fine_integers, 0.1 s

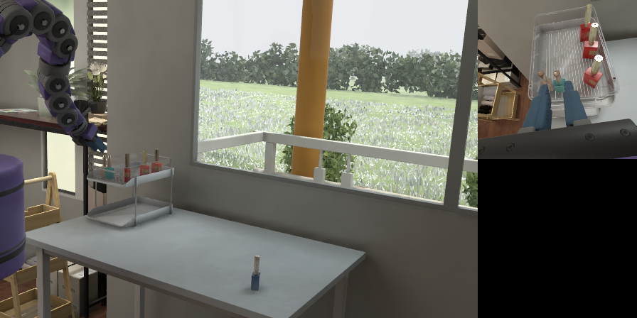R 568 -317 283, 61 -47 -64, -61 -79 0, 22. Base. Camera -1369 -445 617, 96 -19 -18, -18 -98 5
56752,-31717,28314,24766,-8471,11618,2191,0,0,0

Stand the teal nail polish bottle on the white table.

58582,-33053,26684,24707,-8457,11714,2191,-13,4,-1
